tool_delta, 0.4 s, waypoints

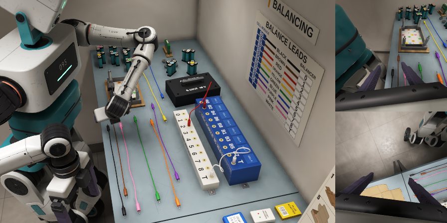R -222 789 550, 9 100 -2, 25 0 97, 128. L -247 908 1090, -31 71 64, 90 0 44, 74. Base. Camera 982, 0 63 78, 100 0 0

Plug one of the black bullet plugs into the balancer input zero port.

R500500500 L464499535501500499461
